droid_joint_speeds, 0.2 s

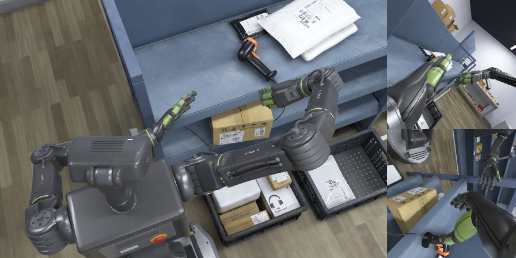R joints 28 137 -65 93 -2 73 7, 245 -571 1076, 66 -10 -74, -10 97 -23, 78, tips 15 1 124, 20 94 125, 4 94 125, -12 94 122, -28 94 107. L joints 64 3 -84 122 0 -35 148, 225 -271 1115, -48 -88 -4, -87 48 -11, 30, tips 56 -104 74, 27 -144 97, 4 -153 102, -18 -145 97, -40 -123 85. Torso joints 400. Camera -346 -106 2211, 45 -12 -89, -35 -94 -5

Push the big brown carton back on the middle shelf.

[0.25, -0.23, -0.43, 0.20, -0.04, -0.37, -0.30, 0.18, 0.000, 0.000, 0.000, 0.000, 0.000, 0.000, 0.000, 0.000, 0.000, 0.000, 0.000, 0.000, 0.000, 0.000, 0.000, 0.00, 0.00, 0.00, 0.00, 0.00, 0.00, 0.00, 0.69, 0.000, 0.000, 0.000, 0.000, 0.000, 0.000, 0.000, 0.000, 0.000, 0.000, 0.000, 0.000, 0.000, 0.000, 0.000, 0.000]
